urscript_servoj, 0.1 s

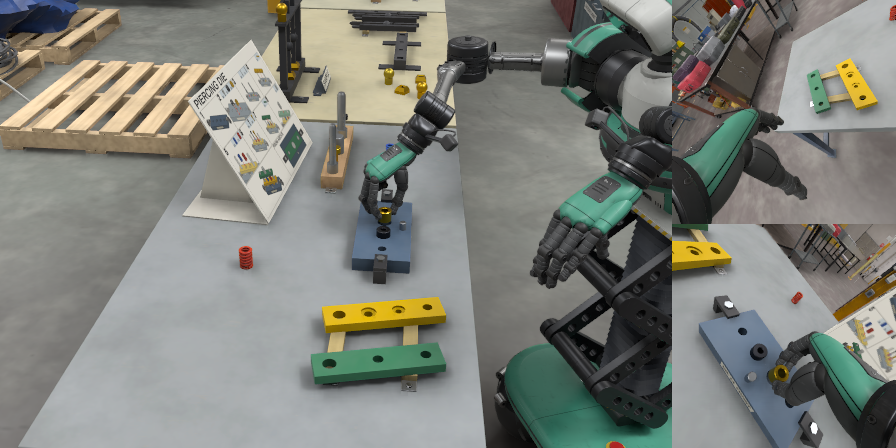R joints 99 37 -89 98 -124 68 -118, 615 -74 55, 1 3 -100, 100 9 1, 20, tips 15 29 124, 24 64 126, 6 63 125, -10 43 56, -22 42 51. L joints 101 87 -64 114 77 -83 37, 498 397 213, 0 0 -100, -98 -19 0, 96, tips 15 12 123, 21 -106 124, 4 -106 125, -13 -107 122, -28 -104 102. Torso joints 174. Base. Camera 1046 1140 782, -22 -83 -51, -97 26 0
servoj([1.7295, 0.6509, -1.5467, 1.7023, -2.1720, 1.1864, -2.0600]) # right
rq_move(203) # right
set_thumb([0.015, 0.029, 0.124]) # right
set_index([0.024, 0.064, 0.126]) # right
set_middle([0.006, 0.063, 0.125]) # right
set_ring([-0.010, 0.043, 0.056]) # right
set_little([-0.022, 0.042, 0.051]) # right
servoj([1.7620, 1.5125, -1.1125, 1.9830, 1.3472, -1.4526, 0.6422]) # left
rq_move(0) # left
set_thumb([0.015, 0.012, 0.123]) # left
set_index([0.021, -0.106, 0.124]) # left
set_middle([0.004, -0.106, 0.125]) # left
set_ring([-0.013, -0.107, 0.122]) # left
set_little([-0.028, -0.104, 0.102]) # left
set_torso([0.174])
set_base([0.000, 0.000, 0.0000])

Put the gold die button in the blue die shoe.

servoj([1.7201, 0.6390, -1.5515, 1.7019, -2.2064, 1.2167, -1.9770]) # right
rq_move(243) # right
set_thumb([0.017, 0.052, 0.116]) # right
set_index([0.022, 0.051, 0.122]) # right
set_middle([0.006, 0.053, 0.121]) # right
set_little([-0.021, 0.041, 0.051]) # right
servoj([1.7616, 1.5131, -1.1128, 1.9824, 1.3474, -1.4515, 0.6413]) # left
set_base([0.000, 0.000, -0.0002])
